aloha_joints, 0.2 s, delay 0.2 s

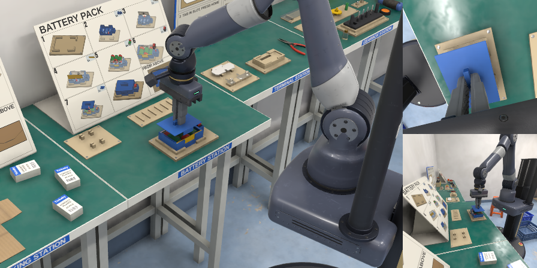R joints -12 32 95 0 53 -65, 469 90 85, 0 0 -100, 97 -23 0, 7. Torso joints 455. Camera -287 1306 1081, 40 -70 -59, -85 -53 6
[-0.212, 0.559, 1.656, 0.005, 0.928, -1.126, 0.06, 0.455]

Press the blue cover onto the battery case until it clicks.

[-0.190, 0.573, 1.678, -0.001, 0.893, -1.148, 0.00, 0.455]
